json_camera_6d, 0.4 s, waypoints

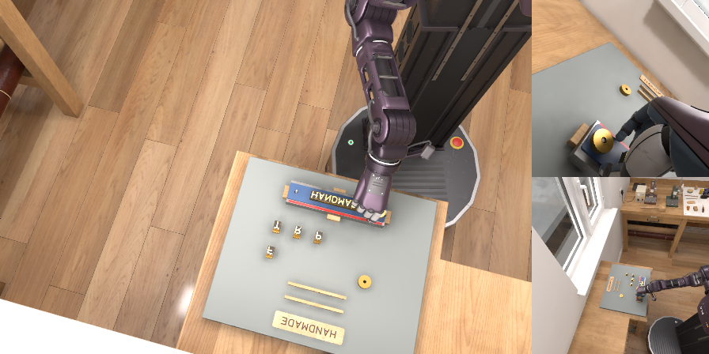R 218 63 1054, 0 35 94, -25 91 -34, 17, tips 13 19 105, 13 61 105, 5 36 62, -9 34 55, -18 32 50. Base. Camera 1071, 0 -35 -94
{"arm": {"position": [0.218, 0.063, 1.054], "rotation": [0.968, 0.237, -0.085, -0.251, 0.908, -0.336], "gripper": 0.017, "thumb": [0.013, 0.019, 0.105], "index": [0.013, 0.061, 0.105], "middle": [0.005, 0.036, 0.062], "ring": [-0.009, 0.034, 0.055], "little": [-0.018, 0.032, 0.050]}, "base": [0.000, 0.000, 0.000]}

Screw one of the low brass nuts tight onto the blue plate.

{"arm": {"position": [0.249, 0.076, 1.048], "rotation": [0.968, 0.238, -0.084, -0.253, 0.908, -0.335], "gripper": 0.016, "thumb": [0.013, 0.019, 0.105], "index": [0.013, 0.060, 0.105], "middle": [0.005, 0.036, 0.062], "ring": [-0.009, 0.034, 0.055], "little": [-0.017, 0.032, 0.050]}, "base": [0.000, 0.000, -0.001]}
